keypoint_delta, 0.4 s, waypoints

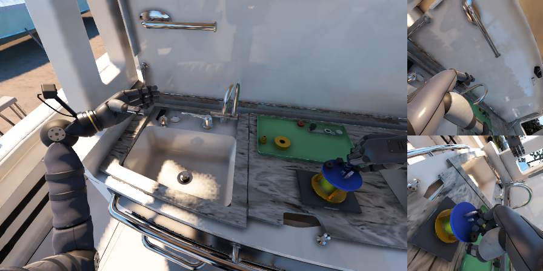R 421 420 285, 6 96 26, -98 0 22, 14, tips 15 26 124, 15 67 125, 6 43 74, -10 40 65, -21 39 58. L -145 285 410, 100 -7 2, 1 -7 -100, 96, tips 15 12 123, 21 -106 124, 4 -106 125, -13 -107 122, -28 -104 102. Base. Camera 541, 0 72 70, 100 0 0

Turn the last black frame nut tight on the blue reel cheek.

R506496531482509447493510437t500505500i500497500m500500501r500500501l500500500 L500500499500500502499500502 B500500500
